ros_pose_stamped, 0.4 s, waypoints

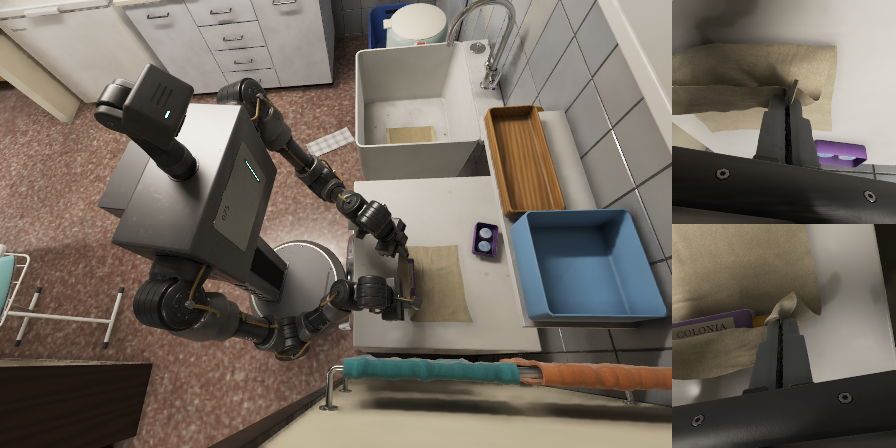R 554 -133 85, 47 8 -88, 15 -99 -1, 2. L 531 29 85, 45 -11 -89, 23 97 0, 2. Base. Camera 486 -294 1042, -18 37 -91, 98 17 -12
right_pose: {position: {x: 0.5538, y: -0.1326, z: 0.0854}, orientation: {x: -0.967, y: -0.072, z: -0.242, w: 0.021}}
right_gripper: {position: 0.0020}
left_pose: {position: {x: 0.5310, y: 0.0289, z: 0.0847}, orientation: {x: 0.114, y: 0.964, z: -0.029, w: 0.237}}
left_gripper: {position: 0.0020}
base: {forward: 0.0000, left: 0.0000, turn_left: 0.000}

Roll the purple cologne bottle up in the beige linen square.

right_pose: {position: {x: 0.5882, y: -0.1280, z: 0.0679}, orientation: {x: -0.967, y: -0.072, z: -0.244, w: 0.020}}
right_gripper: {position: 0.0034}
left_pose: {position: {x: 0.5654, y: 0.0343, z: 0.0674}, orientation: {x: 0.114, y: 0.964, z: -0.028, w: 0.239}}
left_gripper: {position: 0.0034}
base: {forward: 0.0001, left: 0.0000, turn_left: 0.000}
